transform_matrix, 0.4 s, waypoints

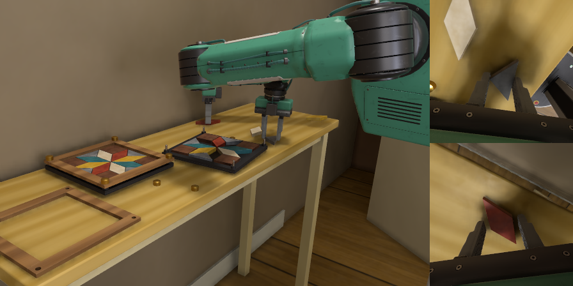R 758 -115 881, -1 0 -100, 64 -77 0, 52. L 484 -108 882, 0 0 -100, -93 -37 0, 36. Base. Camera -171 976 1280, 60 -73 -33, -76 -64 4
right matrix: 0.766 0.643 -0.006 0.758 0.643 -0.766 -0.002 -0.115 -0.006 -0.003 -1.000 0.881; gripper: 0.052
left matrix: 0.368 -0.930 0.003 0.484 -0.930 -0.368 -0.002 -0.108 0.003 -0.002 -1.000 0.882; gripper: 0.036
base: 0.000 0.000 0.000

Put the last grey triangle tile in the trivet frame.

right matrix: 0.762 0.648 -0.001 0.758 0.648 -0.762 0.003 -0.115 0.001 -0.003 -1.000 0.880
left matrix: 0.371 -0.929 0.003 0.481 -0.929 -0.371 0.002 -0.082 -0.001 -0.004 -1.000 0.921; gripper: 0.000
